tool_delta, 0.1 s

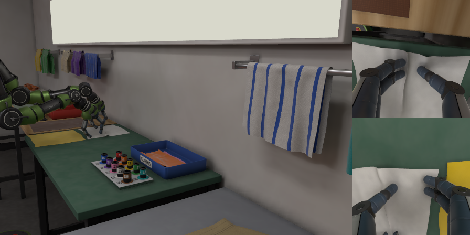R -445 465 1736, 15 98 10, -84 18 -52, 47, tips 0 -34 146, 12 30 146, -12 30 146. L -470 470 1935, 0 100 0, 84 0 55, 20, tips 0 19 145, 12 -18 147, -12 -18 146. Base. Camera 487, 0 21 98, 100 0 0

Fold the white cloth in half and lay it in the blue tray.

R501505502500500500507t500500500i500507501m500506501 L500500502500500500499t500500501i500501500m500500500 B500500500
